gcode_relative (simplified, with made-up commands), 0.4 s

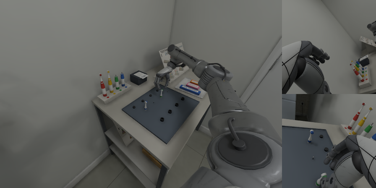R 625 -540 102, -21 11 -97, 37 93 2, 30, tips 15 27 134, 26 74 136, 7 74 135, -11 43 71. L 561 224 369, 42 -51 -75, -44 61 -66, 104, tips 9 10 133, 25 -112 135, 6 -113 135, -11 -113 131. Base. Head -32 37. Camera 129 -48 558, 67 -42 -61, -53 -85 0

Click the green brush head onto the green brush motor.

T1 G91 G1 X-0.1 Y0.1 Z-5.5 A0.0 B0.0 C0.0 S30.6
